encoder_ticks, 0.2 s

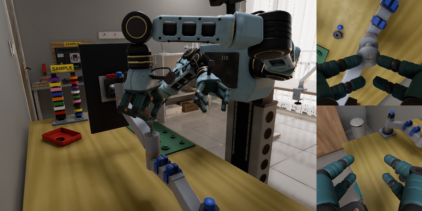R joints 51 6 -68 132 29 -82 126, 310 174 986, 37 75 -56, 90 -44 0, 48, tips 19 -32 131, 19 32 131, -19 32 131, -19 -32 131. L joints 112 28 -107 62 -70 94 61, 584 207 998, 0 0 -100, 87 50 0, 20, tips 19 17 109, 19 -19 109, -19 -13 107, -19 13 107. Torso joints 615. Base. Camera 794 665 1180, -47 -84 -27, -87 49 -4
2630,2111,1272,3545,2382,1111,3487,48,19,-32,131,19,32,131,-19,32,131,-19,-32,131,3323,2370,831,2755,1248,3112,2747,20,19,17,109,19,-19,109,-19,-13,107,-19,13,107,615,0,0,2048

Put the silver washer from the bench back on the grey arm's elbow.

2629,2112,1272,3545,2382,1111,3487,49,19,-33,131,19,32,131,-19,32,131,-19,-32,131,3318,2376,827,2765,1246,3104,2750,5,19,15,108,19,-14,107,-19,-13,106,-19,13,107,615,0,0,2048
